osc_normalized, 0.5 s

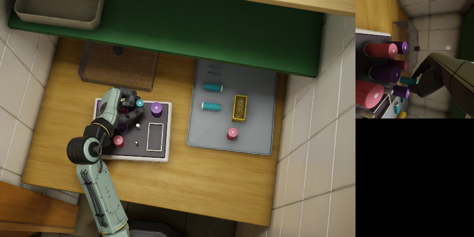R 510 315 982, 61 -45 -65, 63 78 4, 6, tips 19 39 148, 21 75 150, 8 54 76, -13 52 68. Base. Camera 261 -8 2273, 21 15 -97, 57 -82 0

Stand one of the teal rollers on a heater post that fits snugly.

[-0.019, 0.013, -0.024, 0.039, 0.048, 0.000, 1.00, 0.000, 0.000, 0.000, 0.000, 0.000, 0.000, 0.000, 0.000, 0.000, 0.000, 0.000, 0.000, 0.000, 0.000, 0.000]
